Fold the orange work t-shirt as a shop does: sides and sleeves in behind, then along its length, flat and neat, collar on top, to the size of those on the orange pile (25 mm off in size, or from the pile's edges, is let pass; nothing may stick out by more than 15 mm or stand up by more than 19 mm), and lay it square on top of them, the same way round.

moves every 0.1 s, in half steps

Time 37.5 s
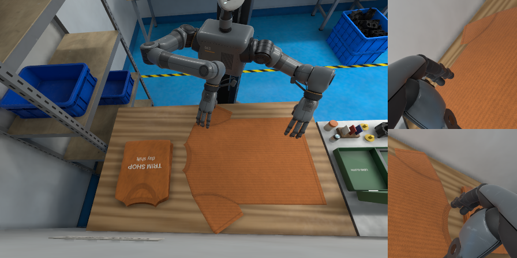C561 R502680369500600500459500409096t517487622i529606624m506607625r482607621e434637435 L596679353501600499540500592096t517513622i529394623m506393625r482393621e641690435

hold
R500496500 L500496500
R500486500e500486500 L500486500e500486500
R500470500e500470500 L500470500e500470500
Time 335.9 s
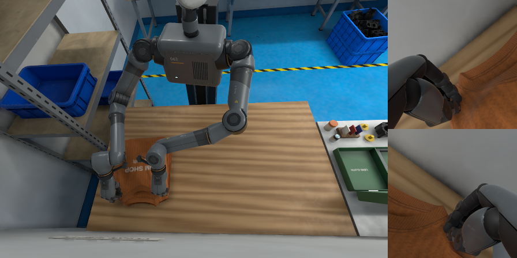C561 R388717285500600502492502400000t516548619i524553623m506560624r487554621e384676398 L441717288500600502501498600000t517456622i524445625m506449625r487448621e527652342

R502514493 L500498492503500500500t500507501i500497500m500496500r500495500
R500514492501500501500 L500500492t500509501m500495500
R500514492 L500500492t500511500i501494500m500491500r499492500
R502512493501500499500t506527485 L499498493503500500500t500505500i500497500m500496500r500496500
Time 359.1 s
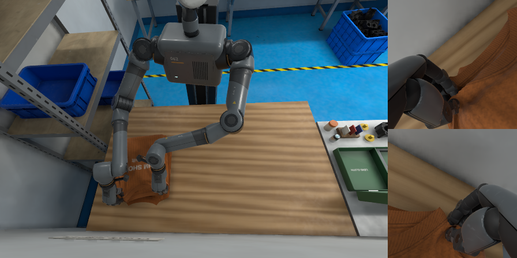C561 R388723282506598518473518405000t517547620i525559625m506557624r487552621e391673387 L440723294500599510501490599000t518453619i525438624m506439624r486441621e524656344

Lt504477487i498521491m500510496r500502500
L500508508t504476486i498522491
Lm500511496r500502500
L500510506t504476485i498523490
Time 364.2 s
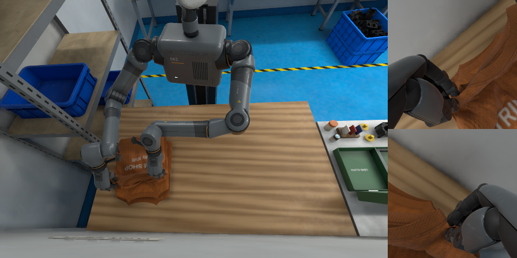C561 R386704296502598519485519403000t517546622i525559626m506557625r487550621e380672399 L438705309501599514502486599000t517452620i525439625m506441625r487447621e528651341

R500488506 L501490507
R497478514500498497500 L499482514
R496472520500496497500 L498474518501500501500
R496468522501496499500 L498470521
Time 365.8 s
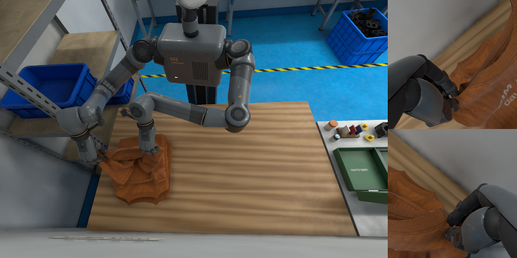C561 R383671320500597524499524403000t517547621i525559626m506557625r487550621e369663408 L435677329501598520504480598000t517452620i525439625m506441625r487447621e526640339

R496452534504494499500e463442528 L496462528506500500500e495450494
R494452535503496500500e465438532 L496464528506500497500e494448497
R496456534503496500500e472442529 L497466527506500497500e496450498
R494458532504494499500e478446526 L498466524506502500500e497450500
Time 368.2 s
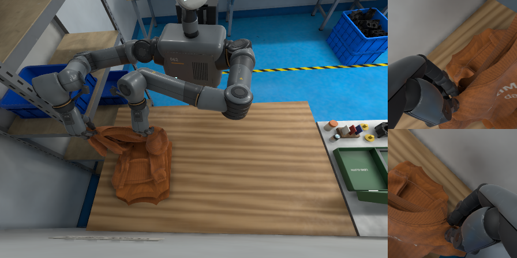C561 R381648338498595531509531405000t517546621i525559626m506556625r487550621e357635423 L432659343502595531504469595000t517452620i525439625m506441625r487447621e523616339

hold
hold
hold
hold
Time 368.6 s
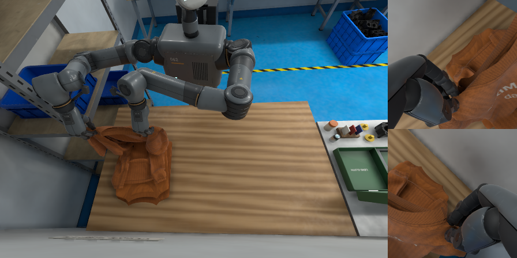C561 R381648338498595531509531405000t517546621i525559626m506556625r487550621e357635423 L432659343502595531504469595000t517452620i525439625m506441625r487447621e523616339

hold
hold
hold
hold
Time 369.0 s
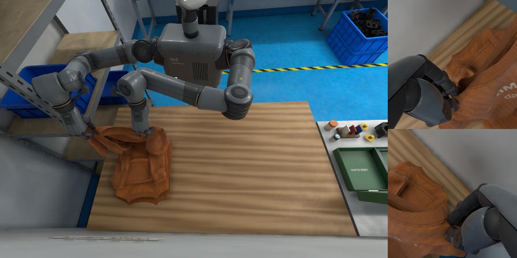C561 R381648338498595531509531405000t517546621i525559626m506556625r487550621e357635423 L432659343502595531504469595000t517452620i525439625m506441625r487447621e523616339

hold
hold
hold
hold
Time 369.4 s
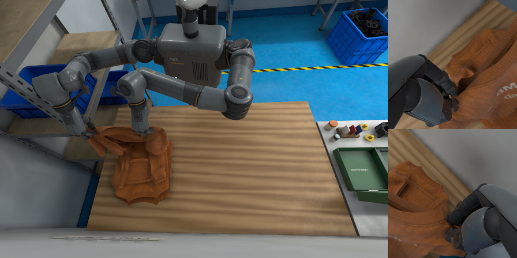C561 R381648338498595531509531405000t517546621i525559626m506556625r487550621e357635423 L432659343502595531504469595000t517452620i525439625m506441625r487447621e523616339

hold
hold
hold
hold
hold
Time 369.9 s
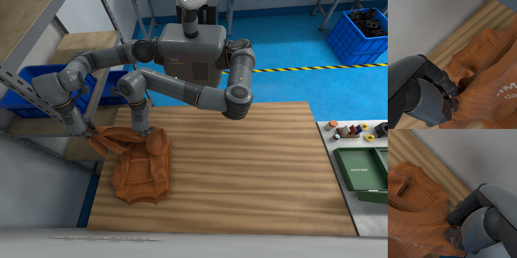C561 R381648338498595531509531405000t517546621i525559626m506556625r487550621e357635423 L432659343502595531504469595000t517452620i525439625m506441625r487447621e523616339

hold
hold
hold
hold
hold
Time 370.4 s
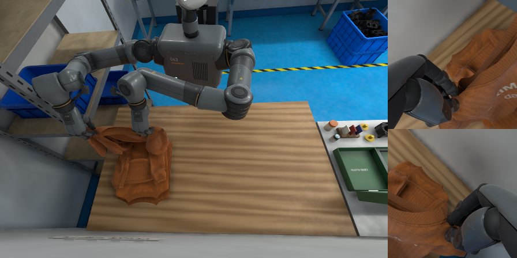C561 R381648338498595531509531405000t517546621i525559626m506556625r487550621e357635423 L432659343502595531504469595000t517452620i525439625m506441625r487447621e523616339

hold
hold
hold
hold
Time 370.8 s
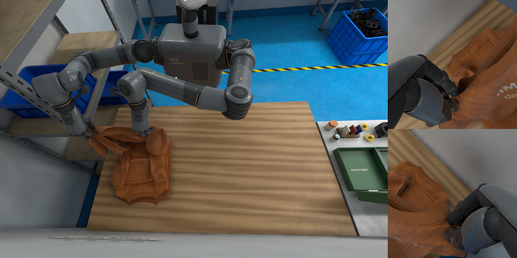C561 R381648338498595531509531405000t517546621i525559626m506556625r487550621e357635423 L432659343502595531504469595000t517452620i525439625m506441625r487447621e523616339

hold
hold
hold
R500488497499500501500 L502490496499500501500
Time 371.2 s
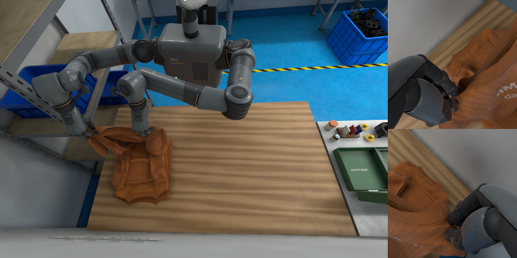C561 R381648338498595531509531405000t517546621i525559626m506556625r487550621e357635423 L432659343502595531504469595000t517452620i525439625m506441625r487447621e523616339

R502476493496498501500 L503478492497500503500
R502470490494498500500 L503470489496500501500
R502468487494498500500 L503470486494500500500e504466504
R502466487494498500500 L502466485492500500500e505450509
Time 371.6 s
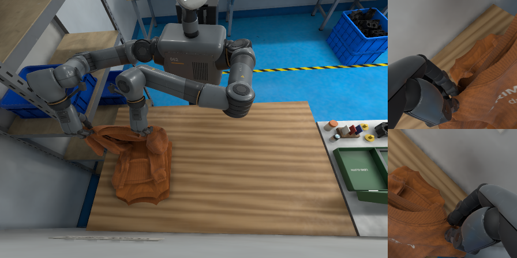C561 R381642335497596527510527404000t517546621i525559626m506556625r487550621e357633421 L433653341501596528504472596000t517452620i525439625m506441625r487447621e524612340

R502462487492498500500 L501464483492498500500e505458509
R501460486492498500500 L502462482493498501500
R501458483492498500500 L504458480493500501500
R504458480492496500500 L504456480492500500500
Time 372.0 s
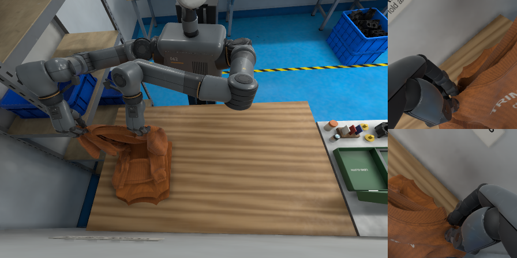C561 R381634332497598521512522403000t517546621i525559626m506556625r487550621e358631417 L433645336500598522504478597000t517452620i525439625m506441625r487447621e524605341

R504456480490498498500 L502458479489498500500
R501454480490498498500 L502456476489500500500
R501454480490498498500 L502456476490500501500
R504454478489498500500 L504456475489500500500e507464513
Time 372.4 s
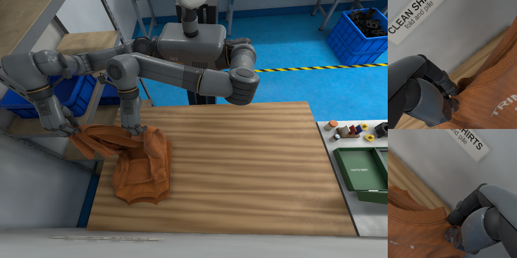C561 R382625328498599515514515402000t517546621i525559626m506556625r487550621e359629411 L434636332500599515504485599000t517452620i525439625m506441625r487447621e524601342

R504454475487500498500 L505456473489500500500e506452519
R502454476487500498500 L503454473487500501500e506462516
R502456476487500498500 L503456473487500501500e502476511
R501456475486500499500 L503456470487500501500
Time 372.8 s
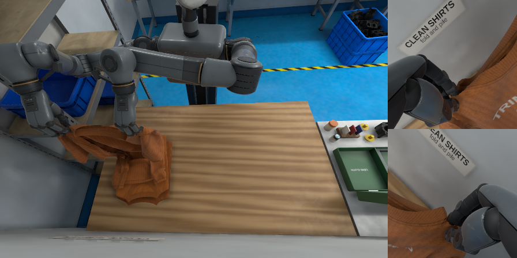C561 R383614321500600505514505401000t517546621i525559626m506556625r487550621e361626406 L434625325500600505504495600000t517452620i525440625m506441625r487447621e525593346

R503456473486500499500 L503458470487500501500
R504458472487500498500 L504458472486500499500
R503458473487500498500 L504460472484500501500
R503460473486502499500 L503460470486502502500
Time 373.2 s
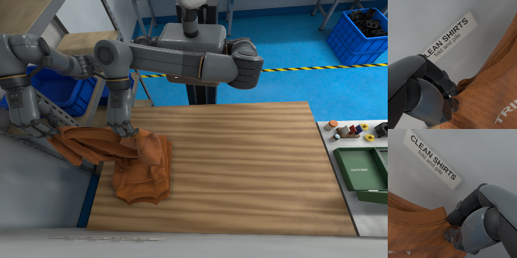C561 R383605315501600495514495401000t517546622i525559626m506556625r487550621e364623401 L435616318500600495504505600000t517452620i525440625m506441625r487447621e526590347

R504462475486502499500 L503462470487502501500
R504462475487500498500 L501464472487502501500
R503464473487500498500 L501466472487502501500
R503468473486502499500m500493497 L503468473487500501500
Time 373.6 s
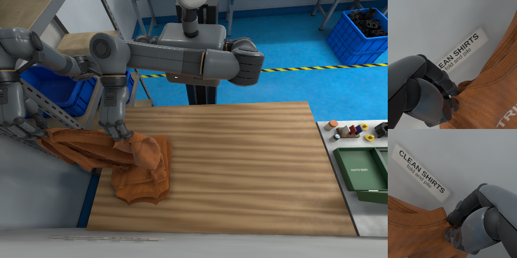C561 R384596309502599486513486402000t517546622i525559626m506556625r487550621e366621396 L435608311499599485505515599000t517452620i525440625m506441625r487447621e526588349

R502468476486502499500 L503470473487500501500
R504470478487502498500 L502472476487502501500
R502472479487502498500 L502472476487502501500e505488506
R502476479489502500500 L504476478490502501500
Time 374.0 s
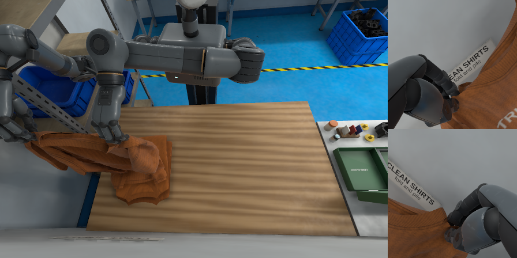C561 R384590303503597476512476404000t517546622i525559625m506556625r487550621e368619393 L436602305498597476506524597000t517452620i525440625m506441625r487447621e526586350

R501478480490502498500 L502478479490502501500
R502482482492500500500 L502482482492500500500
R502484485492502500500 L502484485493500501500
R500490492 L500492492
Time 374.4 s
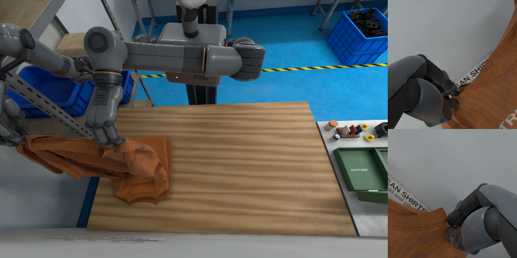C561 R384586299503595470510470405000t517546622i525559625m506556625r487550621e369618391 L436597301498595470506530595000t517452620i525440625m506441625r487447621e526585350

hold
R501498501
hold
hold
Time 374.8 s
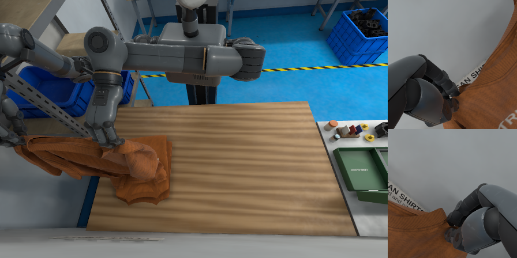C561 R384585298503595469510469405000t517546622i525559625m506556625r487550621e370618391 L436597300498595470506530595000t517452620i525440625m506441625r487447621e526585350

hold
hold
hold
hold
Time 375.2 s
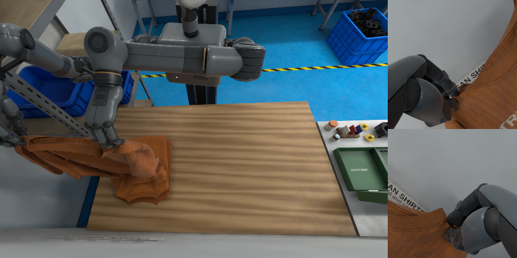C561 R385585298503595469510469405000t517546622i525559625m506556625r487550621e370618391 L436597300498595470506530595000t517452620i525440625m506441625r487447621e526585350

L501496501
R500492500e500490500 L501490501e501490501
R500478500e500478500 L500480500e501478501
R500464503e500466500 L500466500e500466500
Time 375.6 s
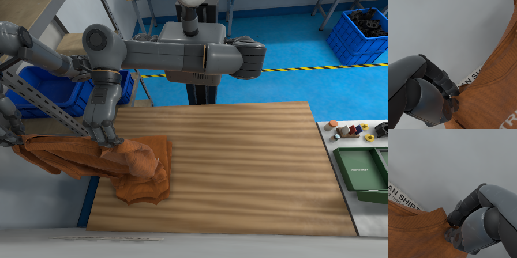C561 R384583298503595469510469405000t517546622i525559625m506556625r487550621e370615391 L436595300498595470506530595000t517452620i525440625m506441625r487447621e526583350

R501456504e500458500 L501456501e500458500
R501448501e503450497 L501446501e500454503
R500446500e504448496 L501446501e498456504
R500454500e503456497 L501456501e500460500
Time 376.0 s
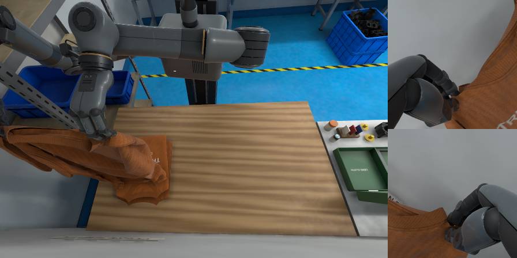C561 R384574299503595469510469405000t517546622i525559625m506556625r487550621e370605390 L436585300498595470506530595000t517452620i525440625m506441625r487447621e526573351

R501458501e501458499 L501458501e501460499
R501458501e500458500 L500458500e500458500
R500458500e500458500 L500458500e500458500
R500460500e500460500 L501460501e501458499
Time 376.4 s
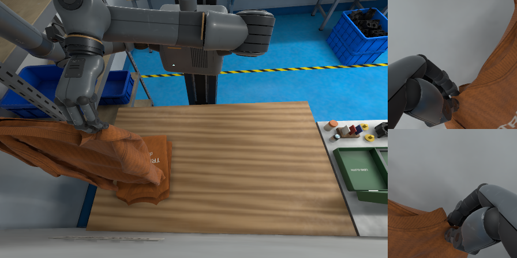C561 R384563298503595469510469405000t517546622i525559625m506556625r487550621e370596390 L436575300498595470506530595000t517452620i525440625m506441625r487447621e526564351

R501458501e500458500 L501458501e501458499
R501454501e500454500 L500456500e500456500
R501456501e500454500 L500456500e500456500
R500458500e500456500 L501456501e501456501
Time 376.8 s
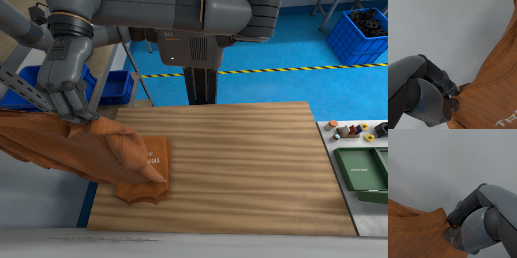C561 R385554298503595469510469405000t517546622i525559625m506556625r487550621e370587390 L436565300498595470506530595000t517452620i525440625m506441625r487447621e526554351

R499462501e499462501 L501462501e503460500
R500472503e496470504 L501474501e504466496
R501486501e496484504 L500488500e503480497
hold
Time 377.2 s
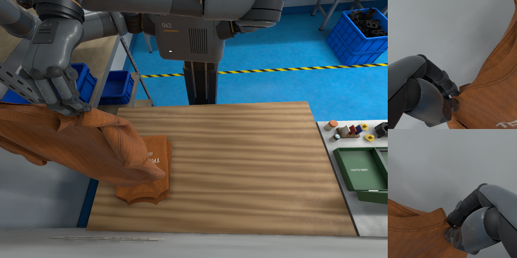C561 R385548299503595469510469405000t517546622i525559625m506556625r487550621e369580391 L436559301497595470506530595000t517452620i525440625m506441625r487447621e526547350

L500500500499500499500
hold
hold
R501498501
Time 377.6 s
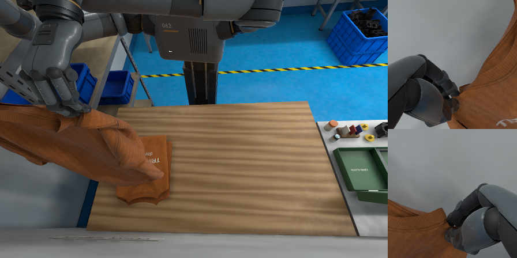C561 R384548298503595469510469405000t517546622i525559625m506556625r487550621e369580391 L436560300498595469506531595000t517452620i525440625m506441625r487447621e526547350

hold
hold
hold
hold
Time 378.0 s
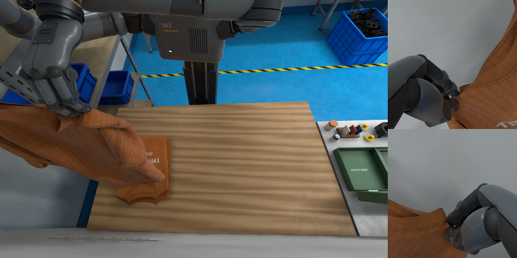C561 R384548298503595469510469405000t517546622i525559625m506556625r487550621e369580391 L436560300498595469506531595000t517452620i525440625m506441625r487447621e526547350

hold
hold
hold
hold
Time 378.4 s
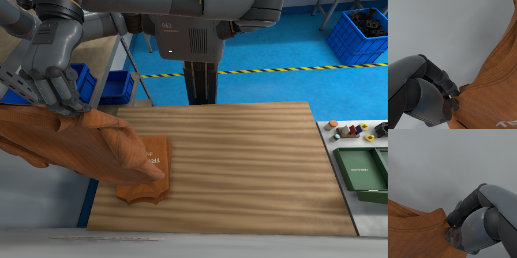C561 R384548298503595469510469405000t517546622i525559625m506556625r487550621e369580391 L436560300498595469506531595000t517452620i525440625m506441625r487447621e526547350

hold
hold
hold
hold
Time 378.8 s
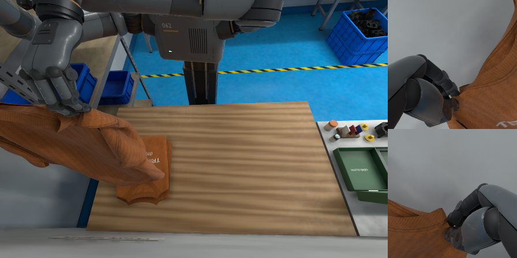C561 R384548298503595469510469405000t517546622i525559625m506556625r487550621e369580391 L436560300498595469506531595000t517452620i525440625m506441625r487447621e526547350

hold
hold
hold
hold
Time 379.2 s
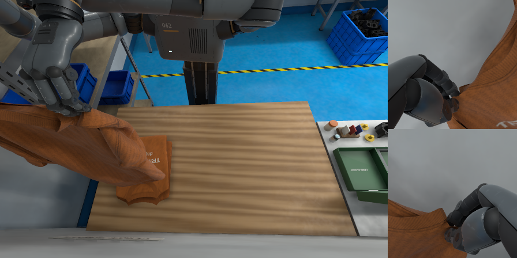C561 R384548298503595469510469405000t517546622i525559625m506556625r487550621e369580391 L436560300498595469506531595000t517452620i525440625m506441625r487447621e526547350

hold
hold
hold
hold
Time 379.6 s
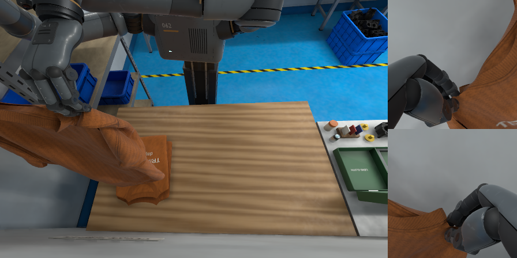C561 R384548298503595469510469405000t517546622i525559625m506556625r487550621e369580391 L436560300498595469506531595000t517452620i525440625m506441625r487447621e526547350

hold
hold
hold
hold
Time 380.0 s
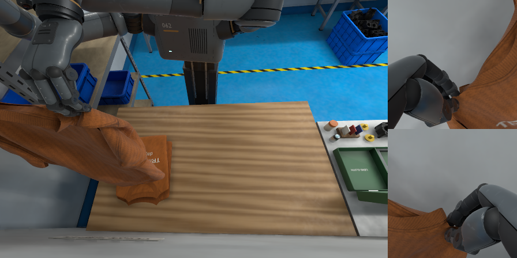C561 R384548298503595469510469405000t517546622i525559625m506556625r487550621e369580391 L436560300498595469506531595000t517452620i525440625m506441625r487447621e526547350

hold
hold
hold
hold
